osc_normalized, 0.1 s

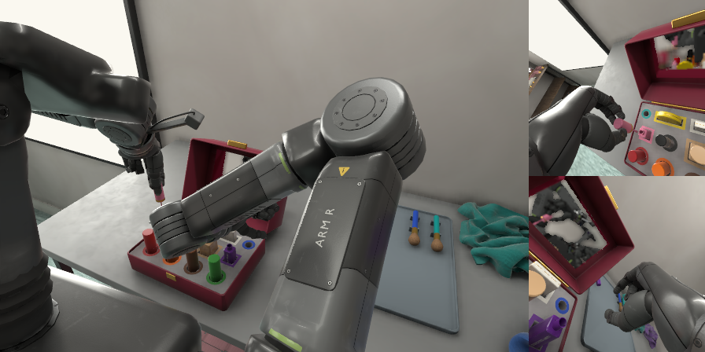R 469 -85 128, 43 -42 -80, 87 -5 49, 17, tips 15 24 124, 15 69 126, 7 43 74, -10 40 66, -21 39 60. L 444 147 184, 0 -1 -100, -78 -62 1, 13, tips 15 -33 124, 24 -61 125, 6 -60 125, -10 -42 56, -22 -41 52. Base. Camera -7 -254 559, 80 29 -53, 34 -94 0

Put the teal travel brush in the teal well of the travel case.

[0.044, -0.100, -0.013, 0.060, -0.019, -0.094, 0.64, 0.000, 0.000, 0.000, 0.000, 0.000, 0.000, 0.000, 0.000, 0.000, 0.000, 0.000, 0.000, 0.000, 0.000, 0.000, 0.000, 0.000, 0.000, 0.000, 0.000, 0.000, 1.00, 0.000, 0.000, 0.000, 0.000, 0.000, 0.000, 0.000, 0.000, 0.000, 0.000, 0.000, 0.000, 0.000, 0.000, 0.000, 0.000, 0.000, 0.000]
